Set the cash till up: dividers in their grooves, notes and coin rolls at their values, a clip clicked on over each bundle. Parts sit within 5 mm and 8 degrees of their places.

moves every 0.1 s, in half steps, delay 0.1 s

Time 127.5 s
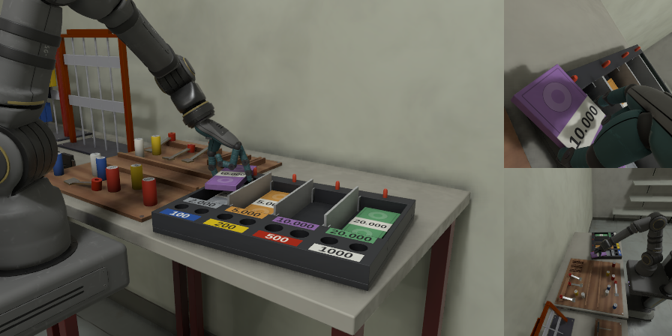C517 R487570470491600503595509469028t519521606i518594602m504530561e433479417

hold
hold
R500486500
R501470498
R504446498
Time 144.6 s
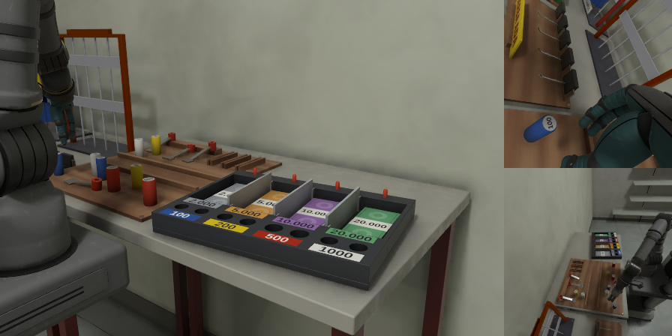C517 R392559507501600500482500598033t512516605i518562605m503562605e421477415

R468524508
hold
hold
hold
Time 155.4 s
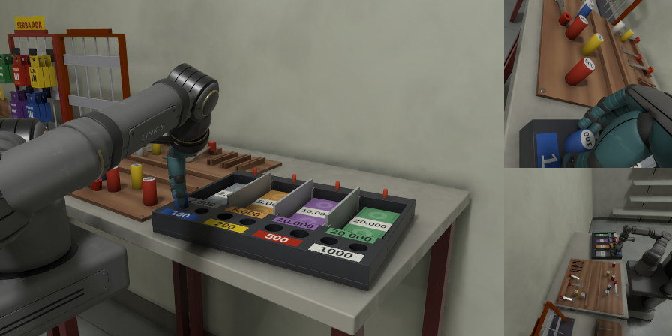C517 R469568434498600498477502597028t513519605i518560606m503561605e434538349

Rm500498500
Ri500499500
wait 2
R502478501t500495500i500504500m500504500
R499458504
R487444523500496500500
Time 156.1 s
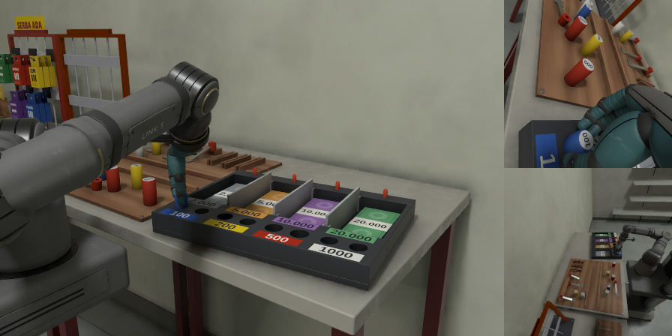C517 R469565434498600498477502597032t513517604i518562606m503562605e434537350

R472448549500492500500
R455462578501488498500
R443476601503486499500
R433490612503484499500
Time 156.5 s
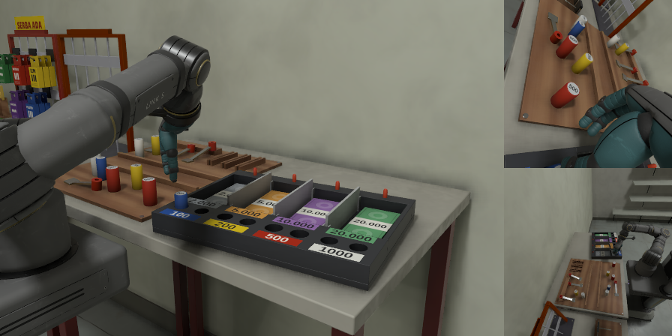C517 R463558445499600498472502596035t512515604i518563606m503563605e441531353

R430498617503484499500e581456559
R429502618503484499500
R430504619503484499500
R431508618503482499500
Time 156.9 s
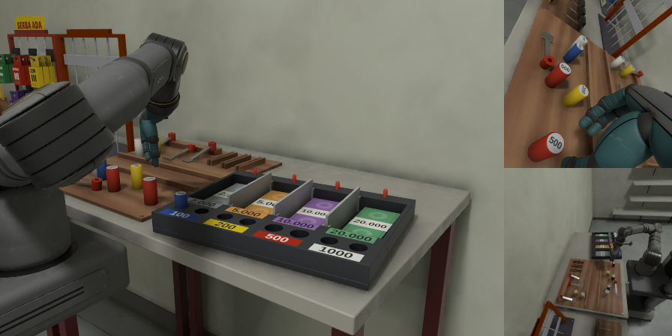C517 R451558464500600498463501593035t512515604i518563606m503563605e455522365

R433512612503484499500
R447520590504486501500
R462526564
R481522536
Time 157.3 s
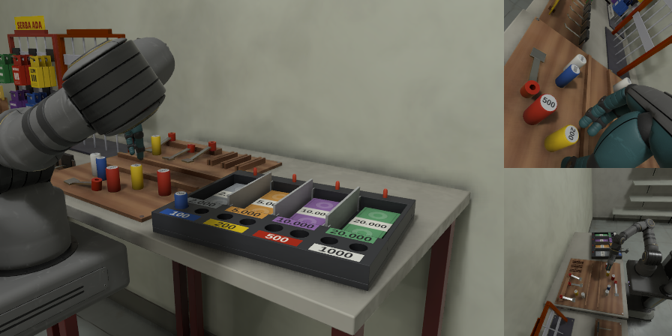C517 R441561480500600499455501589035t512515604i518563606m503563605e464514380

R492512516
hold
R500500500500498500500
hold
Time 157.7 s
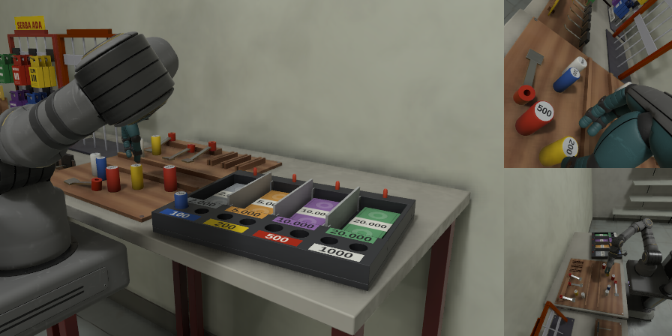C517 R440562481500600500455500589035t512515604i518563606m503563605e464513382

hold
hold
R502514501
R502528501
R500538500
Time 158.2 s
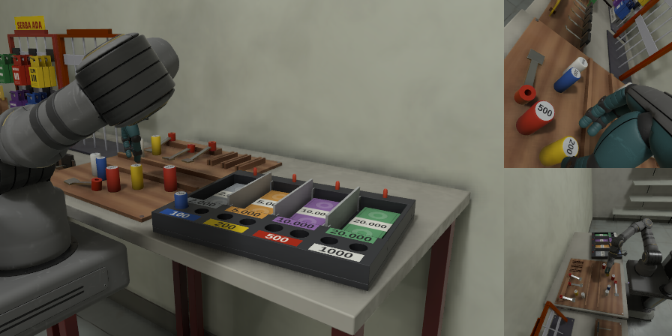C517 R440563481500600500454500589035t512515604i518563606m503563605e465514382

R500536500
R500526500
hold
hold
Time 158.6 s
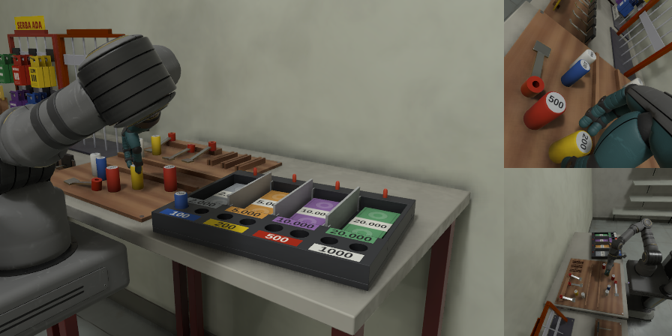C517 R440569481500600500454500589035t512515604i518563606m503563605e465514382

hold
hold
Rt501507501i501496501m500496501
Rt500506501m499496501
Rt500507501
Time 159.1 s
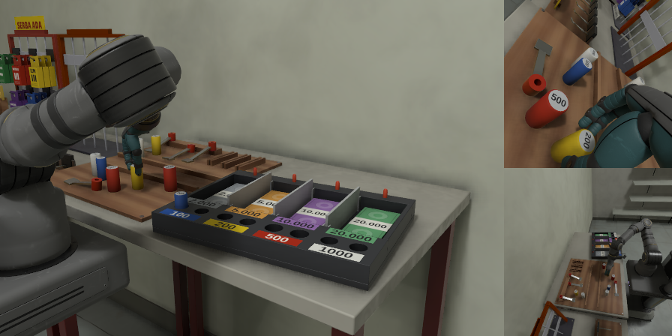C517 R440569481500600500454500589029t513519605i518561607m503561606e465514382

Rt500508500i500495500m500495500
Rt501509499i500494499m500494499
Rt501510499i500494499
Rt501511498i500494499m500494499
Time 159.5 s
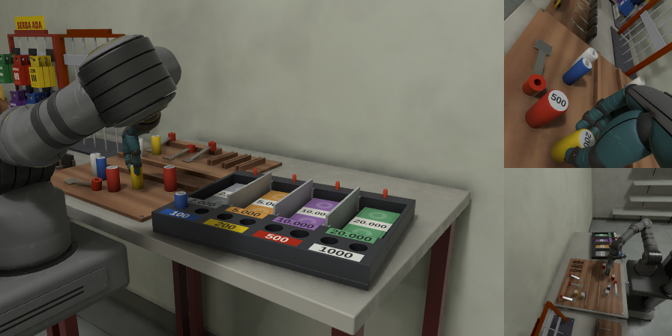C517 R440569481500600500454500589019t513525605i519556606m503557606e465514382

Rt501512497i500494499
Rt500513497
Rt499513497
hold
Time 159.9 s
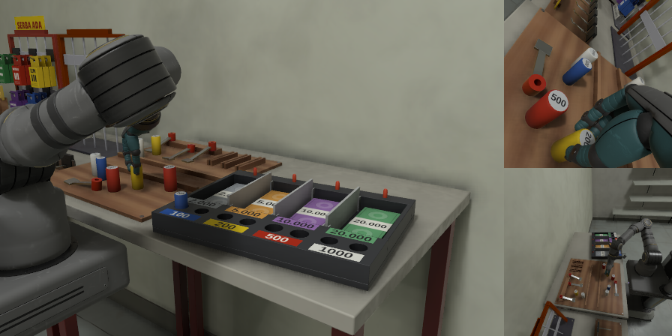C517 R440569481500600500454500589017t513527605i519555606m502557607e465514382

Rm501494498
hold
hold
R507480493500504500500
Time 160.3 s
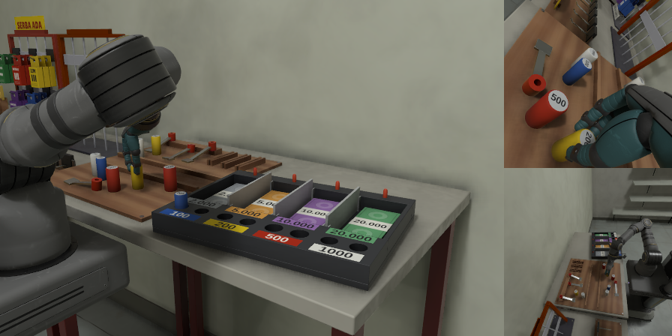C517 R440569481500600500454500589017t513527606i519555606m503557607e465514382

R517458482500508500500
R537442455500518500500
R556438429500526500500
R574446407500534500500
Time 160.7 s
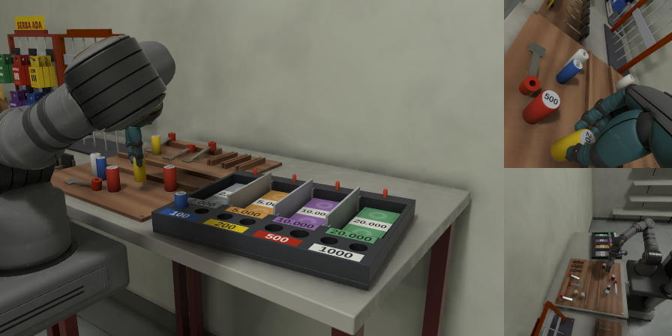C517 R445561476500600500462500592017t513527606i519555606m503557607e460515374

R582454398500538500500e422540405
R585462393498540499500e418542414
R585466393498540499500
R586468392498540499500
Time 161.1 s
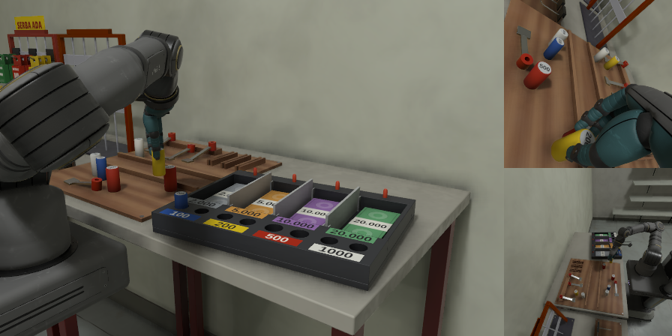C517 R459554459500600500483500599017t513527606i519555606m503557607e447522359

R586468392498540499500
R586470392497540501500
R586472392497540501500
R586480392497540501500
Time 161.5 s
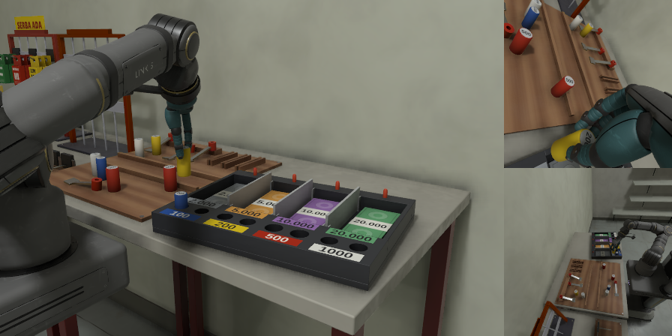C517 R473549441500600500506500600017t513527606i519555606m503557607e435526352

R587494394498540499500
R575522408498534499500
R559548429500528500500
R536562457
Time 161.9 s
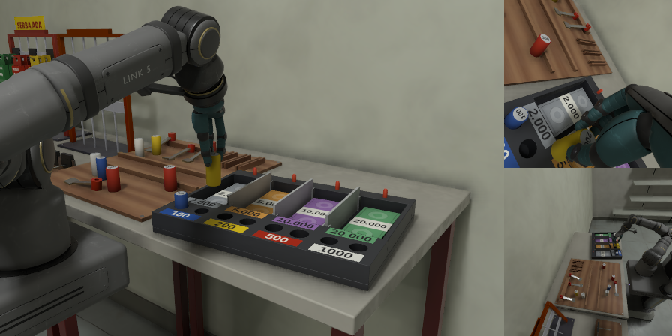C517 R486551425500600500526500597017t513527606i519555606m503557607e427528349

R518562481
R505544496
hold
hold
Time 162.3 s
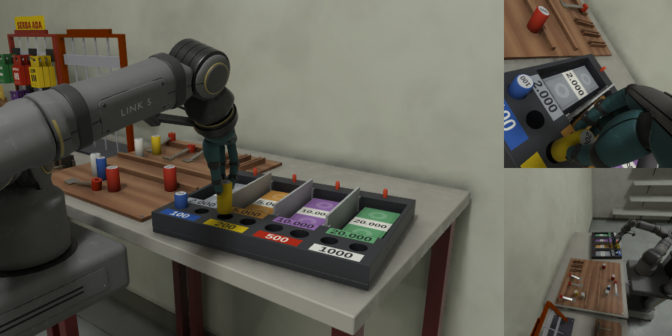C517 R488560422500600500529500596017t513527606i519555606m503557607e425531348

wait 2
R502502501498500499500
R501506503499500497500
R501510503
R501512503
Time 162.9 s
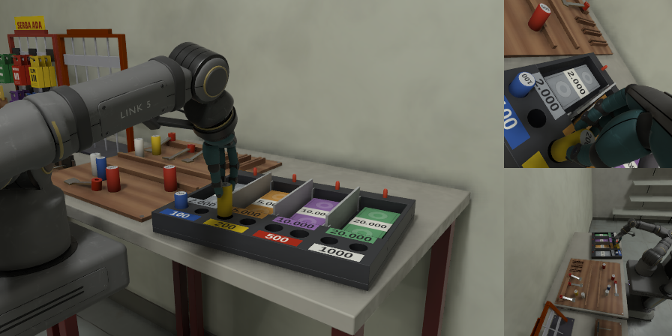C517 R488561422501600500529500596017t513527606i519555606m503557607e425531348

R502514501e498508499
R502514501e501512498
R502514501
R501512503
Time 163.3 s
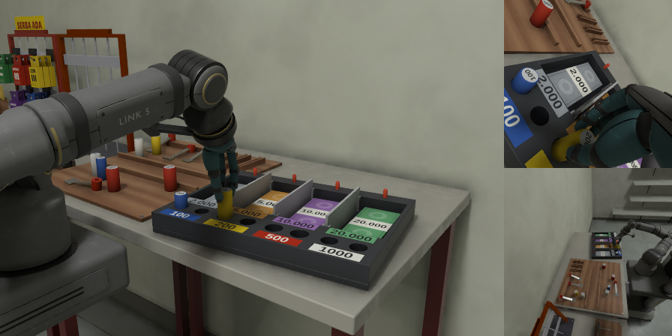C517 R488563422501600500529500596017t513527606i519555606m503557607e425533347

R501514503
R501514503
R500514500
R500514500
